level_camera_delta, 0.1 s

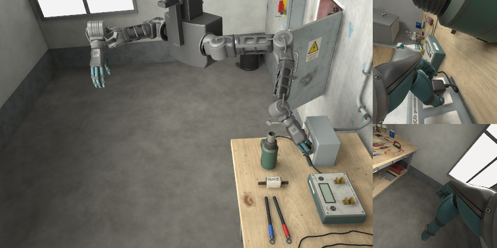R -437 709 1225, 4 100 -5, -7 -5 -100, 96, tips 15 -12 123, 21 106 124, 4 106 125, -13 107 122. L 461 1046 1031, 63 78 3, -6 1 100, 59, tips 15 -10 124, 24 -84 125, 7 -84 125, -10 -40 66. Camera 1135, -6 64 77, 100 9 0

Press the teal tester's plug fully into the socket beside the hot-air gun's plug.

R500500500 L501500500500500500499t500500500i500500500m499501501r500500500
